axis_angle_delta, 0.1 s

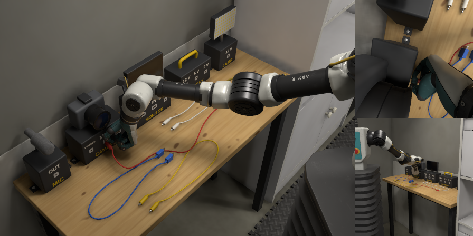R 626 -438 47, 80 15 -57, -52 -30 -80, 0, tips 17 41 103, 19 51 106, 7 43 65, -10 43 58, -22 41 52. Base. Camera 519 475 1018, -9 -72 -69, -99 12 1

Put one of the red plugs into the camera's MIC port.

position: 0.1 0.6 -0.4; rotation: 0.64 0.75 0.15 0.3; gripper: 0.8; thumb: 0.0 -1.1 0.3; index: -0.2 1.3 0.2; middle: -0.1 0.0 0.8; ring: 0.0 -0.2 0.7; little: 0.1 -0.2 0.7
base: 0.0 0.0 0.0
